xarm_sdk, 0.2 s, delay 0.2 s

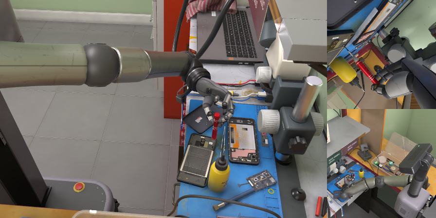R 567 -17 119, -8 -100 -4, 100 -8 -4, 6, tips 13 30 104, 20 49 106, 4 48 106, -9 36 46. Camera 487 -531 654, -6 71 -70, 100 9 0
arm.set_servo_cartesian([566.5, -17.2, 119.0, -133.4, 86.5, 132.3])
arm.set_gripper_position(58)
arm.move_thumb(12.6, 30.3, 104.4)
arm.move_index(20.1, 48.9, 106.1)
arm.move_middle(4.5, 47.9, 105.9)
arm.move_ring(-8.6, 36.4, 46.5)

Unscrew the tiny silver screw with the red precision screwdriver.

arm.set_servo_cartesian([566.6, -17.4, 116.6, -131.9, 86.4, 133.7])
arm.set_gripper_position(0)
arm.move_thumb(13.9, 45.9, 98.6)
arm.move_index(19.1, 40.2, 102.9)
arm.move_middle(4.6, 39.5, 101.9)
arm.move_ring(-8.6, 36.4, 46.4)
